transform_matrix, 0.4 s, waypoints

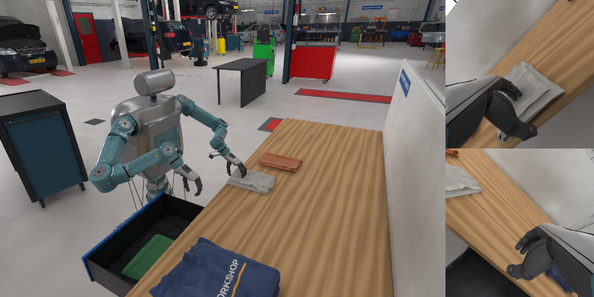R 493 -257 933, 0 0 -100, 100 0 0, 36, tips 15 21 125, 21 72 125, 4 73 125. L 539 112 819, 14 0 -99, -99 -1 -14, 70, tips 15 -5 124, 21 -89 126, 4 -89 125. Base. Camera 1075 -1007 1623, -43 78 -45, 88 47 -3
right matrix: 0.002 1.000 0.002 0.493 1.000 -0.002 0.003 -0.257 0.003 0.002 -1.000 0.933; gripper: 0.036; thumb: 0.015 0.021 0.125; index: 0.021 0.072 0.125; middle: 0.004 0.073 0.125
left matrix: 0.008 -0.991 0.137 0.539 -1.000 -0.007 0.002 0.112 -0.001 -0.137 -0.991 0.819; gripper: 0.070; thumb: 0.015 -0.005 0.124; index: 0.021 -0.089 0.126; middle: 0.004 -0.089 0.125
base: 0.000 0.000 0.000

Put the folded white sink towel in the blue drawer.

right matrix: 0.002 1.000 0.002 0.493 1.000 -0.002 0.003 -0.256 0.003 0.002 -1.000 0.933; thumb: 0.015 0.021 0.124
left matrix: 0.017 -0.831 0.556 0.517 -1.000 -0.013 0.010 0.112 -0.001 -0.556 -0.831 0.797; gripper: 0.067; index: 0.022 -0.087 0.125; middle: 0.005 -0.085 0.125
